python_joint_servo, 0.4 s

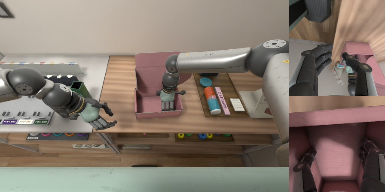R joints 86 22 -115 88 -63 -3 -29, 524 -119 885, 0 0 -100, -100 -9 0, 118, tips 0 -66 146, 23 69 147, 0 69 147, -23 69 147. L joints 85 71 -100 137 -52 -1 -22, 365 153 1028, 5 -50 -86, 100 10 0, 26, tips 0 23 145, 23 -21 147, 0 -21 146, -23 -21 147. Torso joints 848. Base. Head 0 56. Camera 127 1 1563, 56 0 -83, 0 -100 0
right.servo_j([1.496, 0.388, -2.005, 1.539, -1.108, -0.058, -0.503])
right.gripper.move(0.118)
right.move_thumb(0.000, -0.066, 0.146)
right.move_index(0.023, 0.069, 0.147)
right.move_middle(0.000, 0.069, 0.147)
right.move_ring(-0.023, 0.069, 0.147)
left.servo_j([1.488, 1.237, -1.747, 2.399, -0.914, -0.022, -0.382])
left.gripper.move(0.026)
left.move_thumb(0.000, 0.023, 0.145)
left.move_index(0.023, -0.021, 0.147)
left.move_middle(0.000, -0.021, 0.146)
left.move_ring(-0.023, -0.021, 0.147)
torso.move(0.848)
base.move(0.000, 0.000, 0.000)
head.move(0.001, 0.976)

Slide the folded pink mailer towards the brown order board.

right.servo_j([1.497, 0.388, -2.004, 1.541, -1.109, -0.058, -0.501])
right.gripper.move(0.126)
right.move_thumb(0.000, -0.083, 0.139)
right.move_index(0.023, 0.074, 0.145)
right.move_middle(0.000, 0.079, 0.142)
right.move_ring(-0.023, 0.083, 0.141)
left.servo_j([1.488, 1.239, -1.747, 2.402, -0.914, -0.023, -0.382])
base.move(0.014, -0.002, 0.000)
